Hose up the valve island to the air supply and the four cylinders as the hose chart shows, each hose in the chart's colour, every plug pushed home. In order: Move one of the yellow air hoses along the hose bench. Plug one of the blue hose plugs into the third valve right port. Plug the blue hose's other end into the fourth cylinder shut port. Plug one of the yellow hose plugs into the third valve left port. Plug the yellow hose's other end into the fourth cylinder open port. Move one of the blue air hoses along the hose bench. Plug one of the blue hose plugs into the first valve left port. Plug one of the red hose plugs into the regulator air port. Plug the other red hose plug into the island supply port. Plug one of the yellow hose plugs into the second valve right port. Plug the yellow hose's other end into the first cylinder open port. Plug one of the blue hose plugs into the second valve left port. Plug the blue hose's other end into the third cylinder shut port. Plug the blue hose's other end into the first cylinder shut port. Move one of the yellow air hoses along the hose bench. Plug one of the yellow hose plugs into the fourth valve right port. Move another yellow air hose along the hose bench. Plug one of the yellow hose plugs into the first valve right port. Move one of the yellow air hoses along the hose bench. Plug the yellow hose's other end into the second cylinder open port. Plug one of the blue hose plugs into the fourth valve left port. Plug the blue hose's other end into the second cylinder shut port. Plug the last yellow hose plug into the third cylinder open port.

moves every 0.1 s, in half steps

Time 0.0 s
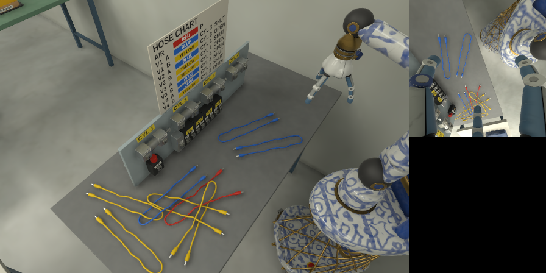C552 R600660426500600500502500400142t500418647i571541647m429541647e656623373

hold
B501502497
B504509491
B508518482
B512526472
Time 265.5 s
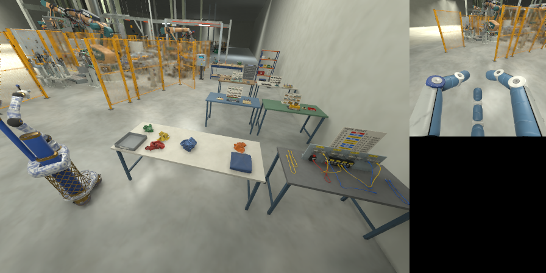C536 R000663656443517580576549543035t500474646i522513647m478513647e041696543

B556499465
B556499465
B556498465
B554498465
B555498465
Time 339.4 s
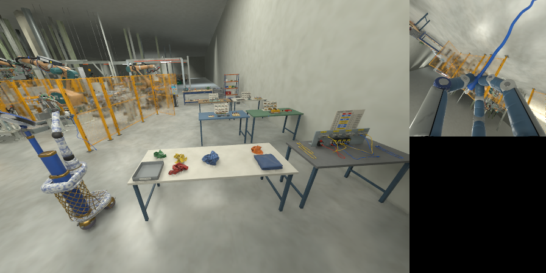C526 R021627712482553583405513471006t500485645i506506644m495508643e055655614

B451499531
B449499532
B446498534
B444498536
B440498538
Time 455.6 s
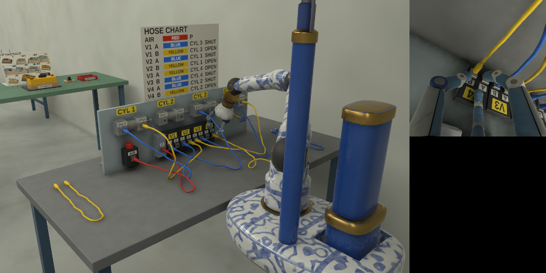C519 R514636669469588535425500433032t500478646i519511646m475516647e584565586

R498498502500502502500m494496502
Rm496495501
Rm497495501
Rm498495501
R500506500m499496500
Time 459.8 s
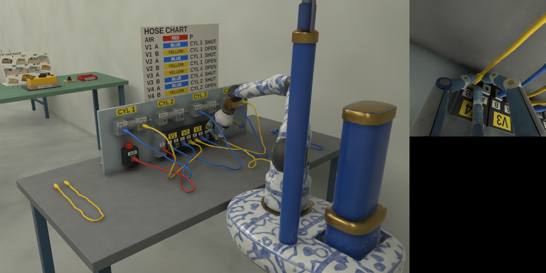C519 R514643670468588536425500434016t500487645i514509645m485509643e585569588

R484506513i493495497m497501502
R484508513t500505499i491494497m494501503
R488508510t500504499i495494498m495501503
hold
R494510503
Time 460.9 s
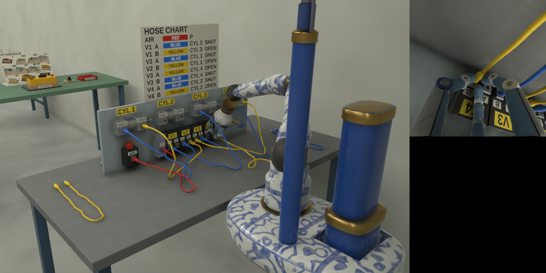C519 R513643671469588536425500434012t500486646i510509645m488509642e584569588

Rt500502499i500496499
Rt500496500i505499500m493502504
Rt500493500i508501501
Rt500493501i509502502m492503505
Rt500495501i508502502m491504506
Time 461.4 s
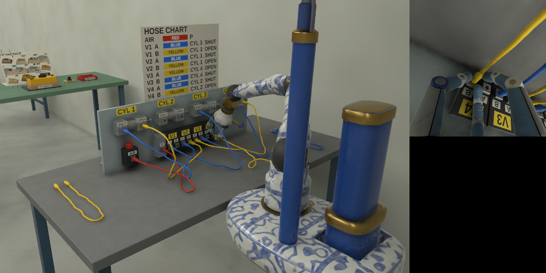C519 R513643671468588536425500434022t500479647i518511647m487508643e584569588

Rt500498500i503501501m490505506
Rm489505506
R496504503m488506506
R498498500m487507506
R498492500m486507506
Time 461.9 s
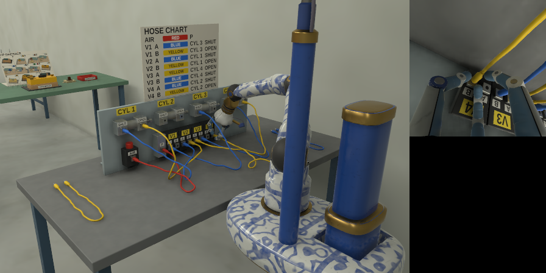C519 R514643670469588536425500434025t500478646i520511647m486509645e584569588

R498482498m485507505
R499476496m485506504
R501476496
R502476498
R500482500m493501501
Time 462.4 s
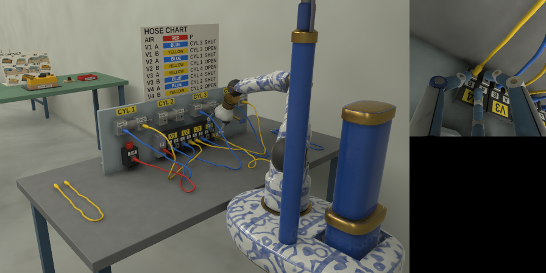C519 R514637669469588535425500434032t500478646i520511647m476515649e585566586

R500488500m495499500
Rm496498500
R498496502m498498500
hold
Rm499498499
Rm500497499
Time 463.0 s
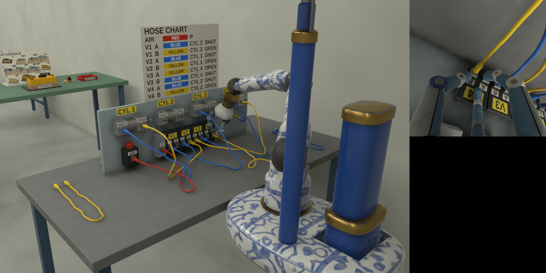C519 R514636669469588535425500434031t500478646i520511647m477513648e585566586

R500504500m500497499
R500510500m500498499
R500518502m501498499
R498524502
R498526502m501500500
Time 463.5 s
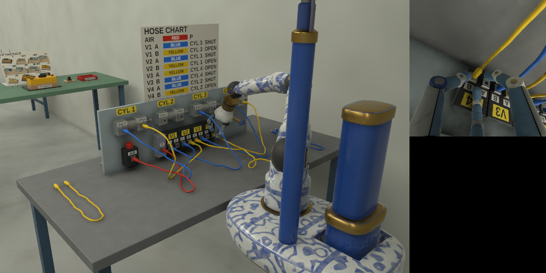C519 R514641670469588535425500434029t500478646i520511647m479510646e585567587

R498526502m501500500e493504503
R498520500e493502503
R498516500m500501501
R498516502
R500516502m501502502
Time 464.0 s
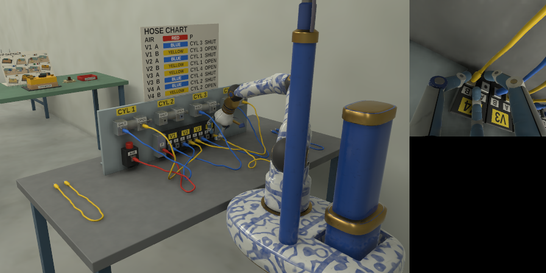C519 R514643669468587536425500434029t500478646i520511647m479509646e585567587

Rm502503502
hold
Rt500502500i496498499m500504501
Rt500505500i494497499m500503501
hold
Rt500505500i496498500m499503501
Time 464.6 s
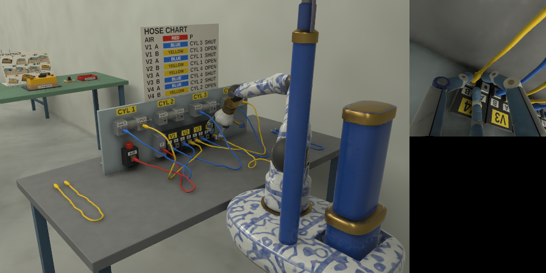C519 R514643669467587536425500434022t500482646i515508646m479509645e585567587

Rt500505500i496498500
Rt500500501i496498500m499503501
Rt500499500i498499500m499504501
Rt500506497i493496496m506499499
hold
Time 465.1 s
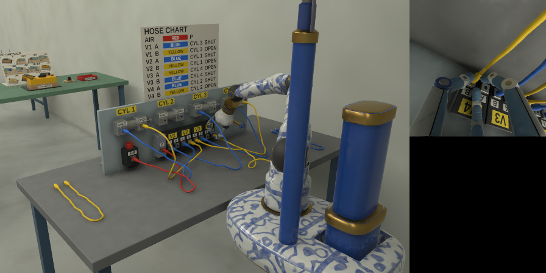C519 R514643669467587536425500434019t500485646i511508646m478510645e585568587

hold
Ri495496497
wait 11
R495512507
R492512510
R487512515
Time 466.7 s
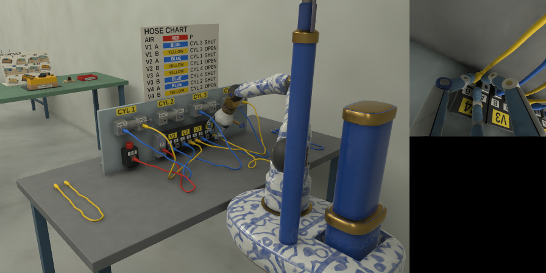C519 R514643670467587536425500434018t500486646i512508646m481510645e585568587

R483514517
R483512519
R485508515
hold
R488510510
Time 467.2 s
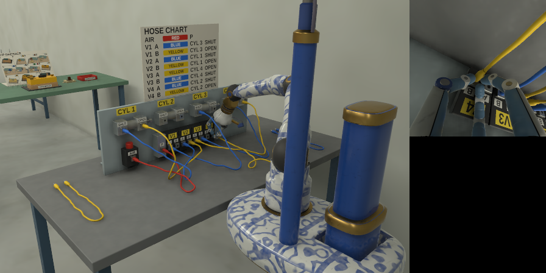C519 R513643672467587536425500433010t500486645i510509645m492509641e583570589

R494512503
R501512496
R501510494
hold
hold
hold
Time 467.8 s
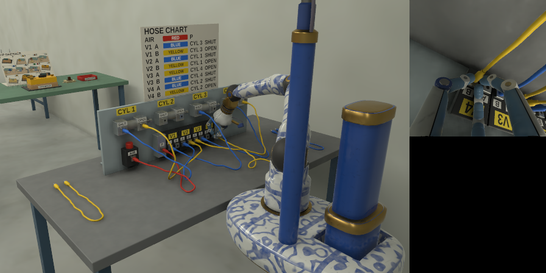C519 R513643671468588536425500434010t500485646i508508645m490508641e583569588

Rt500502499i502497499m493502503
Rt500496500i507500501m492503504
Rt500493501i511502502m491503505
Ri511503502
R498508502t500495501i508503502m490505506
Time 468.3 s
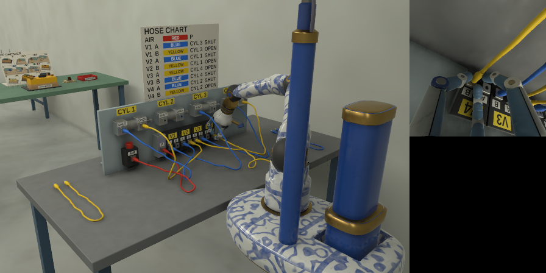C519 R513643670468588536425500434020t500479647i517510646m488507642e583569588

Rt500498500i503501500m489506506
R498506502m488506507
R498504502t500501500m487507507
R498498502m486507507
R498492500m485508506
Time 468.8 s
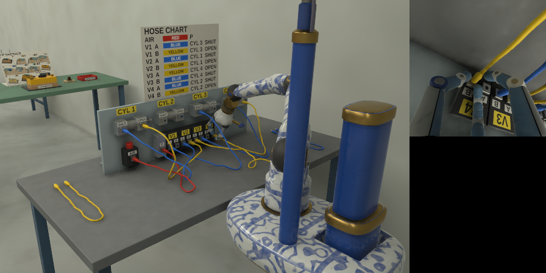C519 R514643670469588536425500434024t500478647i519511646m486509645e584568588

R498482498m484508506
R500476498m484507505
R502476498m489504502
R500476498m491501501
R500482498m494500500
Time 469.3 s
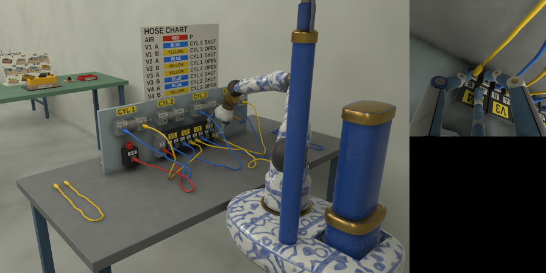C519 R514638669469588535425500434032t500478647i519511646m477515649e585566586

R500488500m495499500
Rm496498499
R498496500m498498499
Rm498497499
Rm499498499
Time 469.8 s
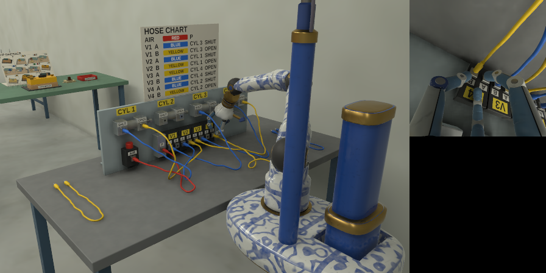C519 R514636669469588535425500434031t500478647i519511646m477513648e585565586

R500500500500500498500
R500506500497496494500m500498500
R502512500496490489500
R502520500493484483500m501499500
R504524499490480481500m503500500
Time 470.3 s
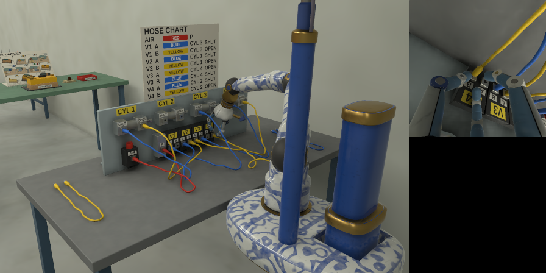C519 R515639669473591530430503429030t500478647i520511646m477510647e582567588

R500528500493486487500
R500524500499494492500m503501500
R498518502
R498512502
hold
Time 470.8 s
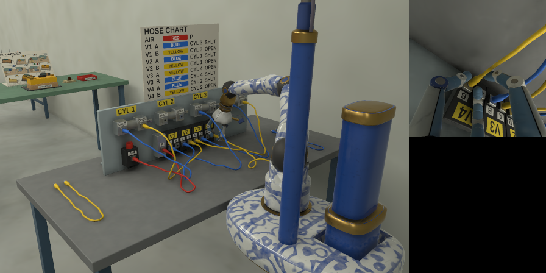C519 R515644669478594526435506424028t500478647i520511646m482511647e579571590

Rm499500500
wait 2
Rt500506500i496498501m504497500
hold
Rt500506500i496498500m504497500
Rt500501500i494497500m505497500
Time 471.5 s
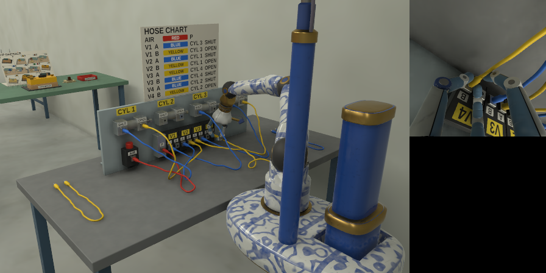C519 R515645669478594526435506424019t500483647i516509647m485508647e579571590

Rt500500499m505498500
Ri494496499m501500499
Rt500508497i492495496m508495496
Rt500521490i477486484m523486484
R500500500t500531480i466480469m534480470
